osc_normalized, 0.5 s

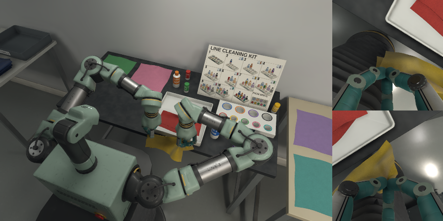R 345 -251 100, 0 -7 -100, -87 -49 4, 0, tips 0 -9 145, 5 4 143, -6 5 143. L 348 -73 99, 1 7 -100, 86 -50 -3, 1, tips 0 3 147, 5 -6 148, -12 -8 146. Base. Camera -173 -342 946, 61 22 -76, 35 -94 0

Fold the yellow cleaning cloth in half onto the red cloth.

[-0.002, 0.011, 0.003, 0.000, 0.000, 0.000, 1.00, 0.000, 0.000, 0.000, 0.000, 0.000, 0.000, 0.000, 0.000, 0.000, -0.002, 0.014, -0.003, 0.000, 0.000, 0.000, 0.86, 0.000, 0.000, 0.000, 0.000, 0.000, 0.000, 0.000, 0.000, 0.000, 0.000, 0.000, 0.000]
